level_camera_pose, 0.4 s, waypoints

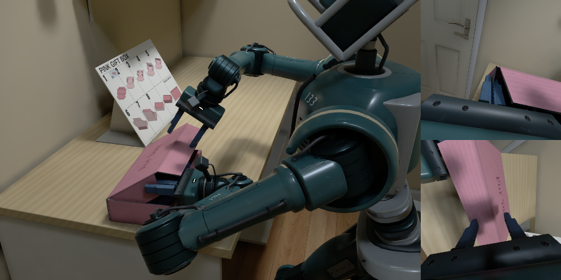R -82 469 989, -52 85 11, -83 -53 19, 57. L -150 531 841, -98 4 20, 19 -3 98, 2. Base. Camera 1441, -1 44 90, 100 2 0
R480617497448585511417447519057 L463633460402504520519497598002 B500500500

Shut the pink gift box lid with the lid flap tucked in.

L463633460402505520520496598012
